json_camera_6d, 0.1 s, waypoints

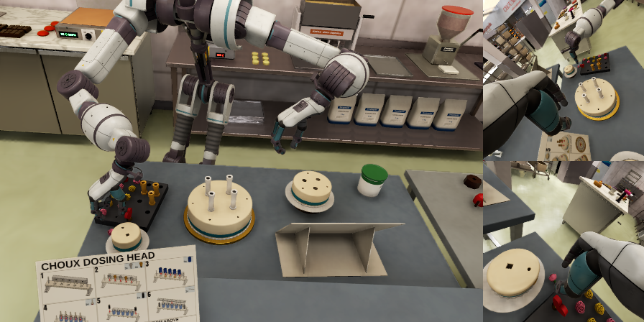R -447 180 1223, 1 82 58, -94 21 -29, 22, tips 22 27 153, 22 85 155, 9 54 93. L 146 -52 1149, -8 79 61, 91 -20 37, 28, tips 21 -34 153, 30 -82 155, 6 -82 155. Base. Camera 1021, 8 -79 -61
{"right": {"position": [-0.447, 0.180, 1.223], "rotation": [0.353, 0.538, -0.766, -0.936, 0.208, -0.285], "gripper": 0.022, "thumb": [0.022, 0.027, 0.153], "index": [0.022, 0.085, 0.155], "middle": [0.009, 0.054, 0.093]}, "left": {"position": [0.146, -0.052, 1.149], "rotation": [-0.414, -0.582, 0.700, 0.907, -0.200, 0.370], "gripper": 0.028, "thumb": [0.021, -0.034, 0.153], "index": [0.030, -0.082, 0.155], "middle": [0.006, -0.082, 0.155]}, "base": [0.000, 0.000, 0.000]}

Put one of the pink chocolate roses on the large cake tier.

{"right": {"position": [-0.452, 0.187, 1.223], "rotation": [0.216, 0.553, -0.805, -0.976, 0.121, -0.179], "gripper": 0.021, "thumb": [0.022, 0.028, 0.153], "index": [0.023, 0.085, 0.154], "middle": [0.009, 0.054, 0.093]}, "left": {"position": [0.146, -0.052, 1.149], "rotation": [-0.414, -0.583, 0.700, 0.907, -0.199, 0.371], "gripper": 0.028, "thumb": [0.021, -0.033, 0.153], "index": [0.030, -0.082, 0.155], "middle": [0.006, -0.083, 0.154]}, "base": [0.000, 0.000, 0.000]}
